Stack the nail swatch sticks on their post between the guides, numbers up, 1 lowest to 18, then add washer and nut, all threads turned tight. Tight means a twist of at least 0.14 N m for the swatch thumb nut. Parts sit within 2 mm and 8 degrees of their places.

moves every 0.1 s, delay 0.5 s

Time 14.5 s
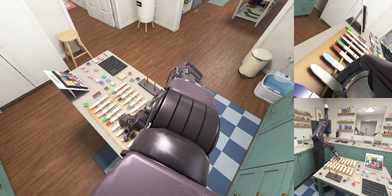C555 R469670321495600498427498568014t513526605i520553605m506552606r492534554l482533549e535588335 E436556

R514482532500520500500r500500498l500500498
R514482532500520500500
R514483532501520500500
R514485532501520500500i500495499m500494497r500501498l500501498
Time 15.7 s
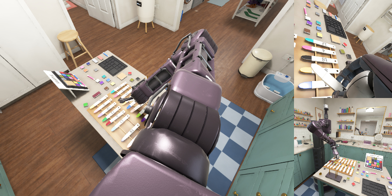C555 R484648355494600501491498600014t513526605i520553606m505552606r492534548l482534543e540563343 E436556

R514500532501520500500
R514500532501520500500
R514500531500520499500
R514500531500520499500
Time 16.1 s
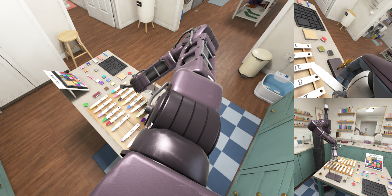C555 R490646368495600503519498598014t513526605i520552606m505552606r492535547l482535542e540560344 E436556

R513501528500518500500
R511503523501515500500
R507503514501510500500
R503502506
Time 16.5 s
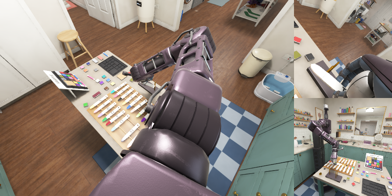C555 R495645380496600504543498590014t513526605i520552606m505552606r492535547l482535542e538561344 E436556

hold
hold
R500504500501498500500
R501508501501496500500
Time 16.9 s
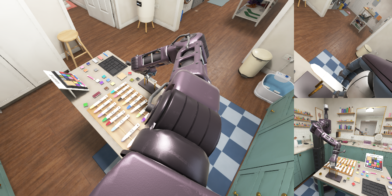C555 R501646393498600505566498575014t513526605i520552606m505552606r492535547l482535542e536566344 E436556

R501511500
R500511499
R500510499
R500508499
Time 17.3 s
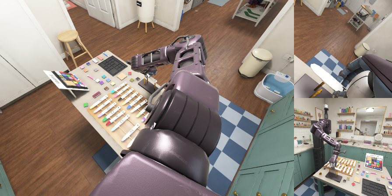C555 R501646394498600505568498573014t513526605i520552606m505552606r492535547l482535542e535567344 E436556

R500505499
hold
hold
hold
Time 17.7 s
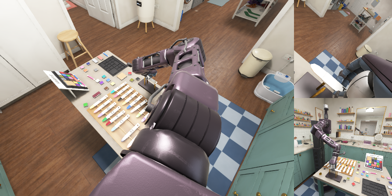C555 R501651394498600505565497576014t513526605i520552606m505552606r492535547l482535542e534570343 E436556

R500509499
R500519499t501511497i499494498m500494498r499501500
R500528499
R500532499e489518496
R500530499
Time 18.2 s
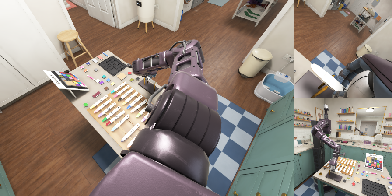C555 R501652395498600506565497576014t513526605i520552606m505552606r492535547l482535542e534571343 E436556

R500523499
R500514498
hold
hold
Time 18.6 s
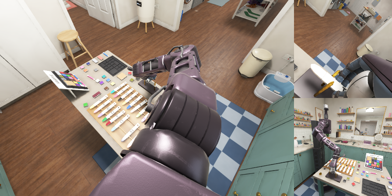C555 R501659395498600505565497576014t513526605i520552605m505552606r491536547l482535542e532576342 E436556

Rt501508498i499496499m500496498
R500501499t500503500i500499500m500499500
Rt500499500i500501500m500501500
R500498499t500497500i500503500m500503500
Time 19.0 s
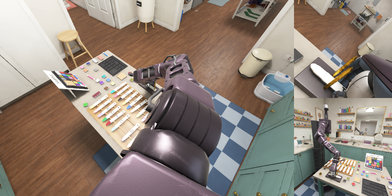C555 R501668394498600505565497576013t513526605i520552605m506552606r491536547l482535542e527583340 E436556

R500488499t500495500i500505500m500505500
R500474500t500494499i500506499m500507499r500498502l500499503
R500460499t500497500i500504500m500505500r501497503
R500452498500499500500i500501500m500502500r500499505l501498505
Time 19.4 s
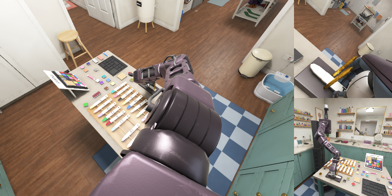C555 R501668395498600506565497576014t513525605i520552606m506552606r491536547l482535542e527583340 E436556

R498460493500493500500r500500503l500499502
R496475487499487500500r500500502l501498503
R495490483499483500500r500500502
R494497481500481500500l501499502
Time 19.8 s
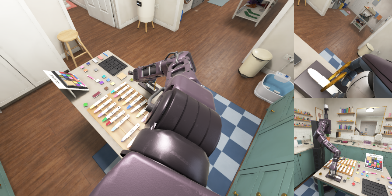C555 R501665394498600506565497576021t513522605i520556606m506556606r491536547l482535542e530579341 E436556

R494501480500481500500r500500502
R493501481500481500500r500500502
R493502481500481500500l500501501
R493503481500481500500
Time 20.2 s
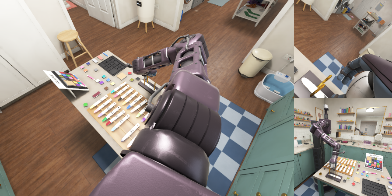C555 R500647392497600505558497581026t513520605i520558605m506559606r492534552l482533547e536565344 E436556

R493505480499481500500r500500501
R494507481500481500500
R494508481500481500500
R494510480500481500500
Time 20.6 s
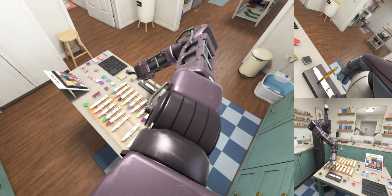C555 R498647385496600505534497594026t513520605i520558605m506559606r492534554l482532549e539560344 E436556

R493512480500481500500
R493514481500481500500
R493516481500480500500
R493517481500481500500
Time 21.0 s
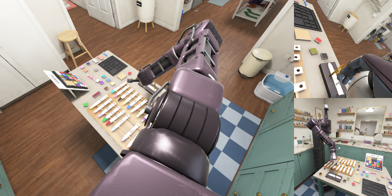C555 R495648377495600503507497600026t513520605i520558605m506559606r492534555l482533550e541557344 E436556

R493518481499481500500
R493519481499481500500
R494519481500481501500
R494518481500481501500
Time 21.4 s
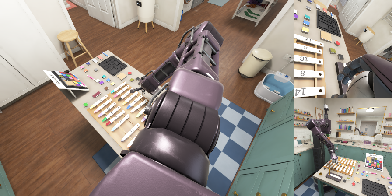C555 R492653369495600502480497598026t513520605i520558605m506559606r492534556l482533550e541558343 E436556

R494515484500484500500
R496512488500488500500
R498507492500493500500
hold
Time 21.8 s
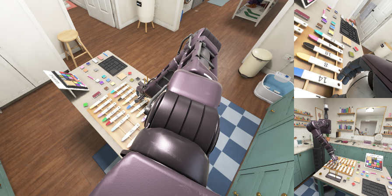C555 R489660362495600500454498589026t513520605i520558605m506559606r492534556l482533550e541563343 E436556

hold
R500501500
hold
R499504500
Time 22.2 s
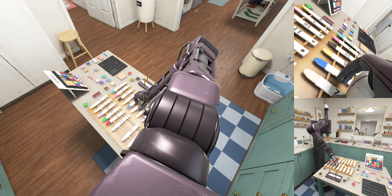C555 R487666355495600498435498576026t513520605i520558605m506559606r492534556l482533550e541568341 E436556

R499510500
R500511500500501500500
hold
R500502499
hold
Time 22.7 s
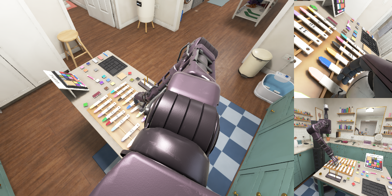C555 R487667355495600498433498574026t513520605i520558605m506559606r492534556l482533550e541569341 E436556

hold
Rm499500500
Rt500507500i500495500m499494500
Rm500494500
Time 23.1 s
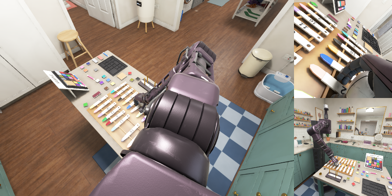C555 R487670355495600498433498575026t513520605i520558605m506559606r492534556l482533550e541572340 E436556

Ri500495500m500494500
Rt500506500i500494500m500494500
Rt500501500i500494500m500499500
Rt500506498i499498499m500498498
Rt501512496i499497498m500496497r500500498l500500498
Rt501513496
R500495500i499495499m500495499r500500497l501500498
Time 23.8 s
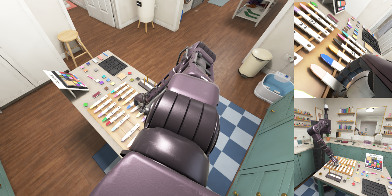C555 R487670355495600498433498575016t513525605i520554606m505554606r492534556l482533550e541572340 E436556

R501484501500502500500t501510497m500494498l501501498
R502477506501507500500r500500498
R504478512501513500500i499494498r500500498l500500498
R506480516500517500500
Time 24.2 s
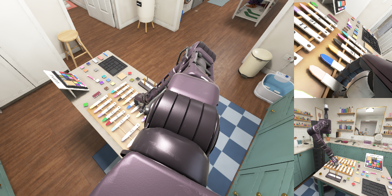C555 R487670355495600498433498575014t512526605i520553606m505553605r492534555l482533550e541572340 E436556

R507481517500519500500r500500498l500500498
R507482517500519500500
R507482516500519500500r500500498l500501498
R506483517500519500500
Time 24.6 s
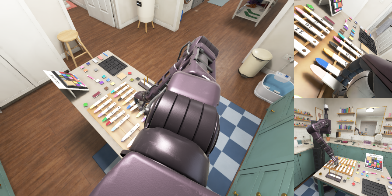C555 R487664356495600499437498577014t513527605i520553606m506553605r492534552l483534547e542567342 E436556

R506485517500519500500
R507487517500519500500r500501499l500501499
R507489517501519500500
R507491517501519500500
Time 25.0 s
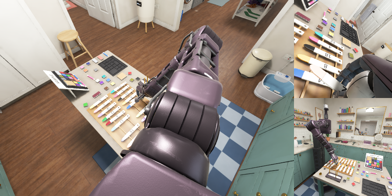C555 R490656363494600500458498591014t512526605i520552605m506553605r492534550l482534545e542560343 E436556

R506493517500519500500
R506494517500519500500r500501499
R506497517500519500500
R506498517500518500500
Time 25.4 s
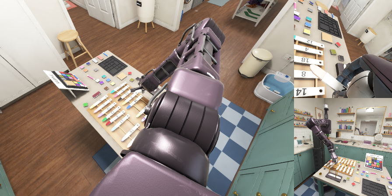C555 R492650369494600501481498598014t512526605i520552605m506553605r492534549l482534544e542555344 E436556

R506499517500519500500
R507500516501519499500
R507500516501519499500
R506500517500518500500
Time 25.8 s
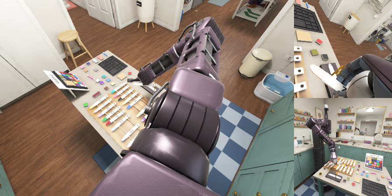C555 R495646378495600503512498599014t512526605i520552605m506553605r492535548l482535543e541555344 E436556

R506500517500518500500
R506501515500517500500
R505503511501514500500e492507501
R503504507501509500500
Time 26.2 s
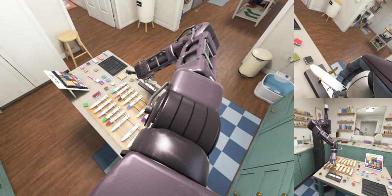C555 R498645385496600504539498592014t512526605i520552605m506553605r492535547l482535543e539559344 E436556

hold
hold
hold
hold
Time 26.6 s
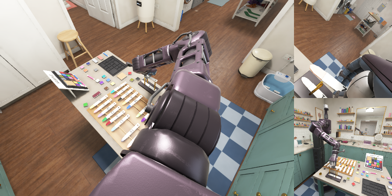C555 R500645392497600505559498581014t512526605i520552605m506553605r492535547l482535543e537565344 E436556

R500504498500501500500
R500509498
R500511498
R500511499
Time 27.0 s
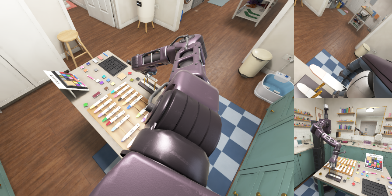C555 R502647395498600505567497574014t512526605i520552605m506553605r492535547l482535543e535567344 E436556

R500510499
R500508499
R500505499
R500503499
R500501499
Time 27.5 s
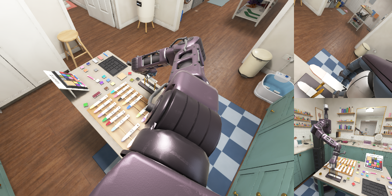C555 R502649394498600505568498573014t512526605i520552605m506553605r492535547l482535543e534569344 E436556

hold
hold
hold
R500508499
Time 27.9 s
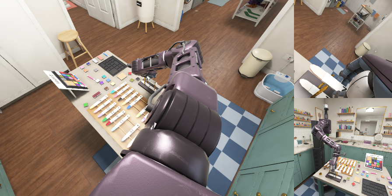C555 R501652394498600505568498573014t512526605i520552605m506553605r492535547l482535543e533572343 E436556

R500518499
R500528499
R500531499
R500529499
R500523499
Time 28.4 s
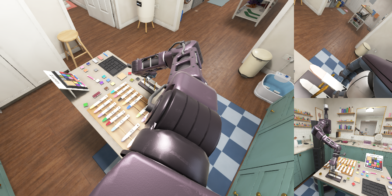C555 R501653394498600505568497573014t512526605i520552605m506553605r492535547l482535543e533572343 E436556

R500513499
hold
hold
Rt502508498i500497499m499496499
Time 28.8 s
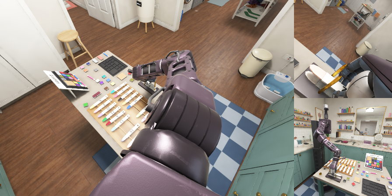C555 R501664394498600505568498573014t512526605i520552605m506553605r492535547l482535543e529579341 E436556

Rt500503500i500499500m500499500
R500500499t500499500i500501500m500501500
R500498499t500497500i500503500m500503500
R500487499t500495500i500505500m500505500
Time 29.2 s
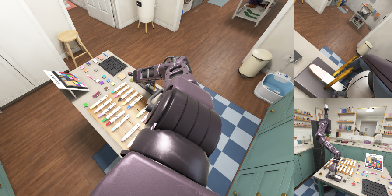C555 R501668394498600505568498573014t512526605i520552605m506553605r492535547l482535543e527584340 E436556

R500474499t500494500i500505500m500505500r500499503l500498502
R501459500t500496500i500503500l501498503
R499453498r500499506l500499504
R491461493500494500500l500500503
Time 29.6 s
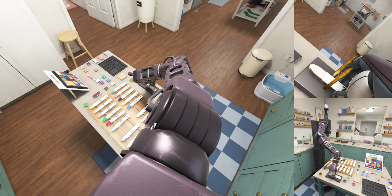C555 R501668394498600505568498573016t512525605i520554606m506554606r492535547l482535543e527584340 E436556

R481476488499488500500l500500502
R474489485499483500500r500500502
R471498484500482500500m500499500l501499502
R471501483500481500500r500500502
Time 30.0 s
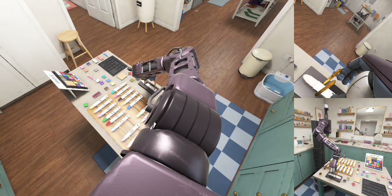C555 R501656394498600506568497573026t512520605i520559606m506559606r492534550l482533545e531577342 E436556

R471502482500480501500t500501500
R471501482500480501500l500500501
R471502482500481500500
R470503483500481500500e495502501
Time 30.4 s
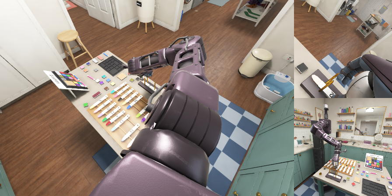C555 R493646390497600505554498584027t512519605i520559606m506559606r492534554l482533548e535568344 E436556

R470505483500481500500
R471505483500481500500
R471507482500481501500
R472509482500481501500
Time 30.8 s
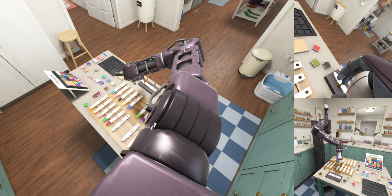C555 R481647383496600504528498596026t512520605i520559606m506558606r492534556l483532550e534570344 E436556

R471511483500481500500
R471513483500481500500
R470514482500481500500
R471515482500481501500
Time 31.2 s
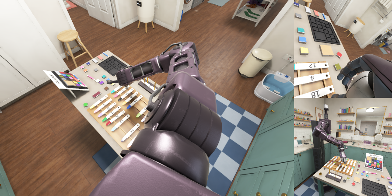C555 R470648377495600502504498600025t512520605i520559606m506558606r492534556l482532550e531573343 E436556

R471516482500481501500
R471517483500481500500
R471517483501481500500
R471517483501481501500
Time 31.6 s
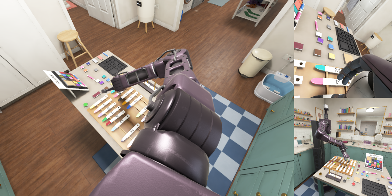C555 R457653369495600501474498597025t512520605i520559606m506558606r492534556l482532550e526579342 E436556

R472517483500482501500e481507497
R476514485500484500500
R482510489500488500500
R491506493500493500500
